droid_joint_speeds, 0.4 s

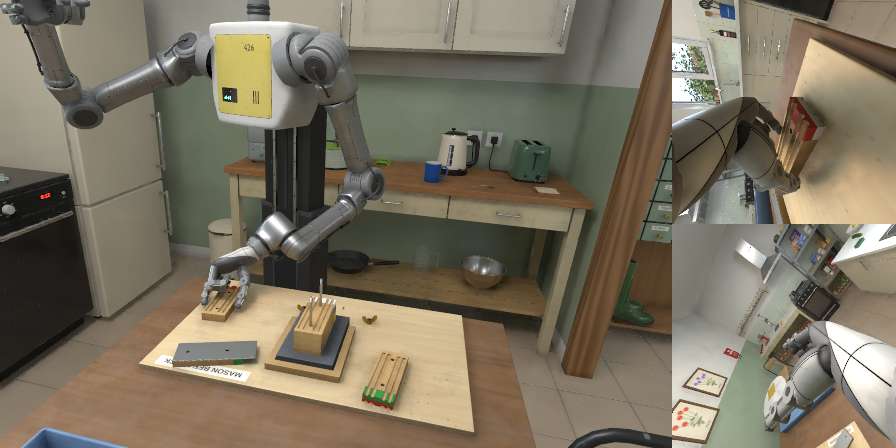R joints 43 44 -1 119 -106 61 -80, 556 -82 1474, 5 100 -3, 98 -6 -18, 104, tips 9 -10 133, 25 112 135, 7 113 135, -11 113 131. L joints -27 12 -11 104 -139 24 80, 399 185 811, 64 32 -70, -44 90 0, 48, tips 11 -7 134, 16 -95 135, 7 -47 80, -11 -44 71. Torso joints 903. Camera 1005 912 1370, -78 -51 -35, -56 83 4

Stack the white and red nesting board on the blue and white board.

[0.00, 0.00, 0.00, 0.00, 0.00, 0.00, 0.00, 0.00, 0.000, 0.000, 0.000, 0.000, 0.000, 0.000, 0.000, 0.000, 0.000, 0.000, 0.000, 0.000, 0.00, 0.00, -0.01, -0.03, 0.01, -0.05, -0.01, 0.54, 0.000, -0.004, 0.000, 0.000, 0.000, 0.000, 0.000, 0.000, 0.000, 0.000, 0.000, 0.000, 0.000]
